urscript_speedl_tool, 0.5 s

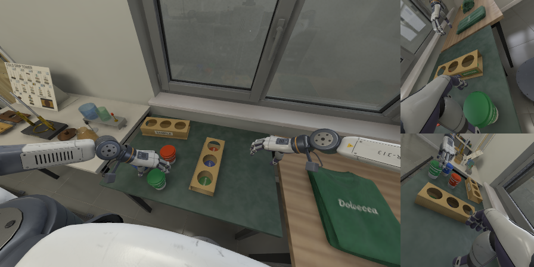R 271 501 315, -12 99 7, -85 -14 52, 73, tips 15 3 125, 21 91 126, 4 91 125, -13 91 122, -27 93 108. L -203 554 271, 0 100 0, -98 0 -19, 96, tips 15 12 123, 24 -106 124, 6 -107 125, -10 -40 66, -21 -39 60. Base. Camera 1396, 0 74 67, 100 0 0

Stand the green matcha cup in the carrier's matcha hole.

speedl(in_tool([0.000, 0.000, 0.000, 0.00, 0.00, 0.00]), a=5) # right
rq_move(62) # right
set_thumb([0.000, 0.000, 0.000]) # right
set_index([0.000, 0.000, 0.000]) # right
set_middle([0.000, 0.000, 0.000]) # right
set_ring([0.000, 0.000, 0.000]) # right
set_little([0.000, 0.000, 0.000]) # right
speedl(in_tool([0.000, 0.001, 0.024, 0.00, 0.00, 0.00]), a=5) # left
rq_move(0) # left
set_thumb([0.000, 0.000, 0.000]) # left
set_index([0.000, 0.000, 0.000]) # left
set_middle([0.000, 0.000, 0.000]) # left
set_ring([0.000, 0.000, 0.000]) # left
set_little([0.000, 0.000, 0.000]) # left
set_base([0.000, 0.000, 0.000])
